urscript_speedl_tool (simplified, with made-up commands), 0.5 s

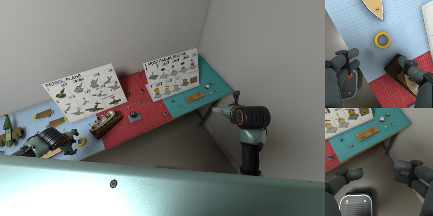R 296 545 318, 10 80 60, 99 -8 -6, 48, tips 0 -34 129, 12 32 130, -12 31 131. L -495 737 207, -23 95 21, 1 -21 98, 70, tips 0 44 146, 12 -43 147, -12 -43 147. Base. Camera 863, 0 86 51, 100 0 0

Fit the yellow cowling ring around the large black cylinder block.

right: speedl(in_tool([0.000, 0.000, 0.000, 0.00, 0.00, 0.00]), a=5)
right: rq_move(158)
right: set_thumb([0.000, 0.000, 0.000])
right: set_index([0.000, 0.000, 0.000])
right: set_middle([0.000, 0.000, 0.000])
left: speedl(in_tool([0.032, 0.038, 0.110, 0.42, -0.21, -1.18]), a=5)
left: rq_move(114)
left: set_thumb([0.000, 0.000, 0.000])
left: set_index([0.000, 0.000, 0.000])
left: set_middle([0.000, 0.000, 0.000])
set_base([0.000, 0.000, 0.000])
